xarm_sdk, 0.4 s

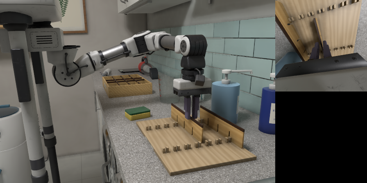R 633 -339 989, 0 0 -100, -100 2 0, 14. Base. Camera 290 -968 1248, 24 94 -24, 97 -26 -3
arm.set_servo_cartesian([632.9, -338.7, 989.0, 179.8, 0.0, -91.2])
arm.set_gripper_position(108)
base.move(0.0, 0.0, 0.0)

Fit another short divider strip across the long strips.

arm.set_servo_cartesian([632.2, -339.3, 971.2, 179.8, 0.0, -91.2])
base.move(-0.2, -0.1, 0.0)
